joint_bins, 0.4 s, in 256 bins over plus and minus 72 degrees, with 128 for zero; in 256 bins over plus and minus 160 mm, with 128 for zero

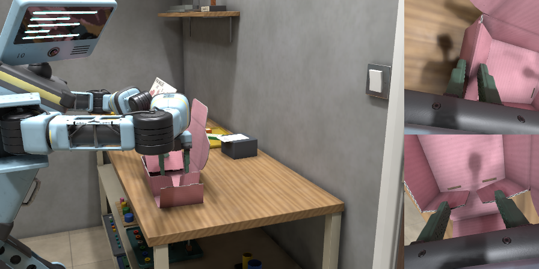R joints 121 34 -91 104 90 -89 -14, 500 -132 89, 1 0 -100, 99 -10 1, 68. L joints 104 34 -76 111 64 -81 71, 531 81 76, 33 -23 -92, -9 -97 21, 19. Torso joints 363. Base. Camera 111 -1404 572, 34 90 -27, 93 -36 -2

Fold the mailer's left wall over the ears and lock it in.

126 128 127 128 126 129 128 158 125 130 134 125 138 135 122 130 128 128 128 128
